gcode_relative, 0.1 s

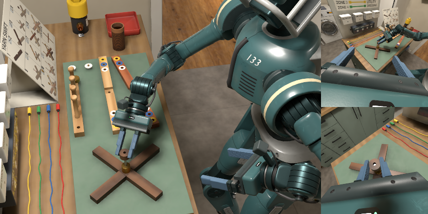R 497 70 115, 40 70 -59, 86 -50 -1, 29. L 297 346 330, 64 -66 -39, -75 -66 -12, 110. Base. Camera 582 1043 1221, -14 -71 -69, -98 20 0

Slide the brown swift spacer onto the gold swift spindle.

T1 G91 G1 X-0.1 Y0.0 Z-6.5 A0.0 B0.0 C0.0 S23.1
